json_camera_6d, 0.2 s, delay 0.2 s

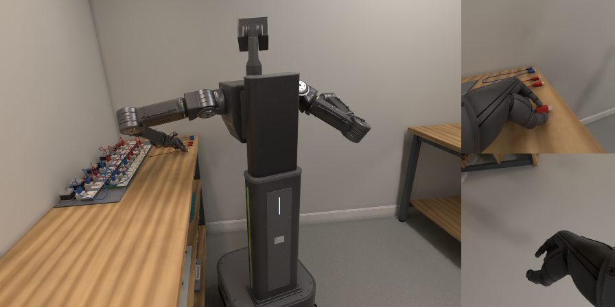R 485 -231 1619, 37 38 85, -84 -26 48, 17, tips 13 19 104, 13 60 105, 5 36 62, -8 34 55, -18 33 50. L -260 -26 1531, 63 63 46, 13 50 -86, 7, tips 13 -26 104, 13 -53 105, 6 -37 62, -8 -34 55, -18 -33 50. Base. Camera 526, -6 -93 -36
{"right": {"position": [0.485, -0.231, 1.619], "rotation": [-0.402, 0.888, -0.225, -0.839, -0.258, 0.478], "gripper": 0.017, "thumb": [0.013, 0.019, 0.104], "index": [0.013, 0.060, 0.105], "middle": [0.005, 0.036, 0.062], "ring": [-0.008, 0.034, 0.055], "little": [-0.018, 0.033, 0.050]}, "left": {"position": [-0.260, -0.026, 1.531], "rotation": [0.766, -0.601, -0.228, 0.134, 0.497, -0.858], "gripper": 0.007, "thumb": [0.013, -0.026, 0.104], "index": [0.013, -0.053, 0.105], "middle": [0.006, -0.037, 0.062], "ring": [-0.008, -0.034, 0.055], "little": [-0.018, -0.033, 0.050]}, "base": [0.000, 0.000, 0.000]}

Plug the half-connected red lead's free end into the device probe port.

{"right": {"position": [0.485, -0.231, 1.619], "rotation": [-0.401, 0.888, -0.227, -0.839, -0.257, 0.479], "gripper": 0.016, "thumb": [0.013, 0.019, 0.104], "index": [0.013, 0.060, 0.105], "middle": [0.005, 0.036, 0.062], "ring": [-0.008, 0.034, 0.055], "little": [-0.017, 0.033, 0.049]}, "left": {"position": [-0.260, -0.025, 1.538], "rotation": [0.766, -0.601, -0.227, 0.134, 0.496, -0.858], "gripper": 0.007, "thumb": [0.013, -0.026, 0.104], "index": [0.012, -0.054, 0.105], "middle": [0.005, -0.036, 0.062], "ring": [-0.008, -0.034, 0.055], "little": [-0.018, -0.033, 0.049]}, "base": [0.000, 0.000, 0.000]}
